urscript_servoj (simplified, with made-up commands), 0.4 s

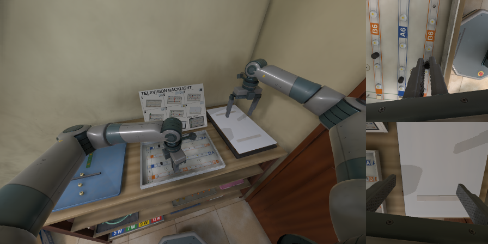R joints 85 52 -75 85 -94 100 -148, 660 -415 173, 0 0 -100, 0 -100 0, 128. L joints 73 15 -85 118 75 -98 32, 447 -16 49, 0 0 -100, -93 -37 0, 11. Torso joints 678. Base. Camera 140 -14 611, 75 -10 -66, -14 -99 0
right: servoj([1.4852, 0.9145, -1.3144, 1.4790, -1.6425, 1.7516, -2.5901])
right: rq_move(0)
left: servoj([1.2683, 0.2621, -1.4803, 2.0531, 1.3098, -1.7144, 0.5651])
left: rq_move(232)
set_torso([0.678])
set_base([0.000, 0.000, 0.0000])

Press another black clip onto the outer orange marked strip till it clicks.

left: servoj([1.2518, 0.2656, -1.4943, 2.0461, 1.2863, -1.7025, 0.5562])
left: rq_move(255)
set_base([0.000, 0.000, 0.0003])
